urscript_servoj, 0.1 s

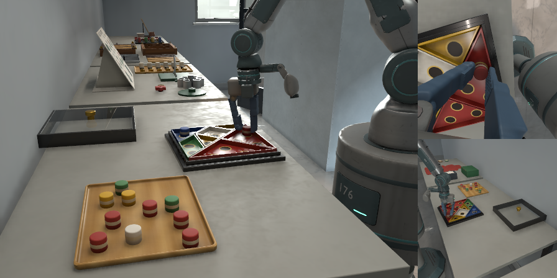R joints 49 22 127 -1 35 -98, 289 -303 42, -6 5 -100, -76 64 8, 26. Torso joints 106. Base. Camera 854 653 394, -38 -86 -33, -91 41 0
servoj([0.8558, 0.3898, 2.2148, -0.0247, 0.6159, -1.7087])
rq_move(182)
set_torso([0.106])
set_base([0.000, 0.000, 0.0000])

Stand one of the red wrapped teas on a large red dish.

servoj([0.8543, 0.3907, 2.2144, -0.0245, 0.6166, -1.7075])
rq_move(139)
set_base([0.000, 0.000, -0.0002])
